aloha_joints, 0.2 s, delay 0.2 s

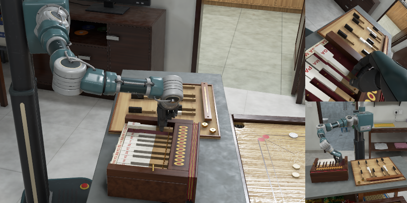R joints 59 79 -68 82 120 -79 -86, 441 -410 138, -5 -4 -100, 12 99 -4, 7, tips 15 36 126, 21 59 126, 2 57 125, -10 41 66, -21 39 60. Torso joints 728. Base. Camera 229 -1686 960, 12 86 -49, 99 -12 2
[1.032, 1.379, -1.190, 1.430, 2.102, -1.381, -1.501, 0.07, 0.015, 0.036, 0.126, 0.021, 0.059, 0.126, 0.002, 0.057, 0.125, -0.010, 0.041, 0.066, -0.021, 0.039, 0.060, 0.728, 0.000, 0.000, 0.000]

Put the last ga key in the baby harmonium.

[1.024, 1.368, -1.194, 1.419, 2.099, -1.380, -1.504, 0.00, 0.015, 0.055, 0.120, 0.021, 0.051, 0.123, 0.003, 0.049, 0.121, -0.010, 0.041, 0.066, -0.021, 0.040, 0.059, 0.728, 0.000, 0.000, 0.000]
